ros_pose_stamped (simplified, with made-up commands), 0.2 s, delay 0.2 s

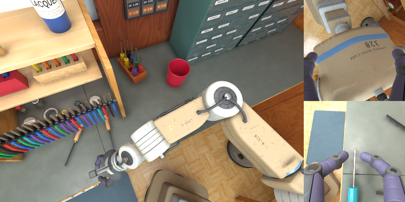R 538 -140 56, 43 43 -79, 71 -71 0, 19, tips 0 -18 146, 0 17 146. L 252 70 342, -39 -33 -86, -4 -93 37, 126, tips 0 75 146, 0 -74 147. Camera 413 -217 664, 7 -39 -92, -94 -34 8
right_pose: {position: {x: 0.5377, y: -0.1401, z: 0.0559}, orientation: {x: -0.874, y: -0.362, z: -0.300, w: 0.124}}
right_gripper: {position: 0.0185}
right_thumb: {thumb_x: 0.0000, thumb_y: -0.0181, thumb_z: 0.1462}
right_index: {index_x: 0.0000, index_y: 0.0171, index_z: 0.1463}
left_pose: {position: {x: 0.2515, y: 0.0698, z: 0.3417}, orientation: {x: 0.963, y: -0.056, z: -0.192, w: 0.182}}
left_gripper: {position: 0.1261}
left_thumb: {thumb_x: 0.0000, thumb_y: 0.0746, thumb_z: 0.1460}
left_index: {index_x: 0.0000, index_y: -0.0741, index_z: 0.1465}

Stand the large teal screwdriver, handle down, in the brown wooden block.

right_pose: {position: {x: 0.5402, y: -0.1390, z: 0.0492}, orientation: {x: -0.874, y: -0.361, z: -0.300, w: 0.124}}
right_gripper: {position: 0.0190}
right_thumb: {thumb_x: 0.0000, thumb_y: -0.0179, thumb_z: 0.1454}
right_index: {index_x: 0.0000, index_y: 0.0180, index_z: 0.1464}
left_pose: {position: {x: 0.2519, y: 0.0701, z: 0.3415}, orientation: {x: 0.963, y: -0.056, z: -0.192, w: 0.182}}
